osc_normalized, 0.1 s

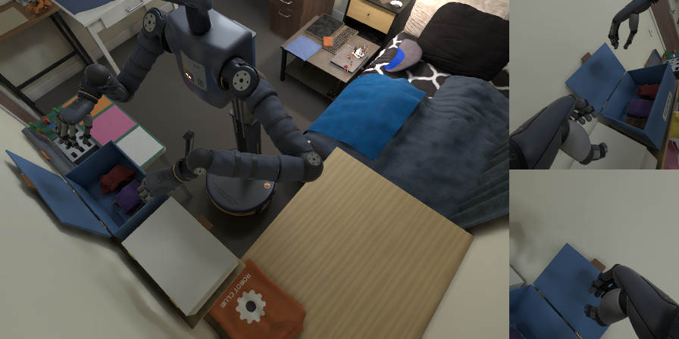R 564 -59 589, 57 21 -80, 75 27 61, 20, tips 15 29 125, 21 64 126, 4 64 125, -12 65 121, -28 67 109. L 500 234 539, 25 -18 -95, -77 56 -31, 50, tips 15 -14 124, 21 -79 126, 4 -79 125, -12 -80 121, -27 -82 109. Base. Camera 518 678 1310, -31 -31 -90, -67 75 -3

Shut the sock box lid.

[0.000, -0.002, 0.011, 0.008, -0.006, -0.017, 0.58, 0.000, 0.000, 0.000, 0.000, 0.000, 0.000, 0.000, 0.000, 0.000, 0.000, 0.000, 0.000, 0.000, 0.000, 0.000, 0.000, 0.000, 0.000, 0.000, 0.000, 0.000, -0.04, 0.000, 0.000, 0.000, 0.000, 0.000, 0.000, 0.000, 0.000, 0.000, 0.000, 0.000, 0.000, 0.000, 0.000, 0.000, 0.000, 0.000, 0.000]
